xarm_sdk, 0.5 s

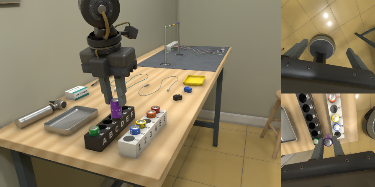R 454 -686 131, -12 -13 -99, -70 71 -1, 25. L 527 -8 218, 0 0 -100, 0 -100 0, 110. Camera 581 -164 342, -32 -88 -35, -93 36 -4
right.set_servo_cartesian([453.7, -686.5, 130.8, -179.6, -9.8, -135.5])
right.set_gripper_position(193)
left.set_servo_cartesian([527.3, -8.2, 218.1, -179.9, 0.1, 0.0])
left.set_gripper_position(850)

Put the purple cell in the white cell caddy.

right.set_servo_cartesian([435.5, -656.3, 97.9, -180.1, -10.0, -136.8])
right.set_gripper_position(0)
left.set_servo_cartesian([527.1, -8.3, 218.1, -180.0, 0.0, 0.0])
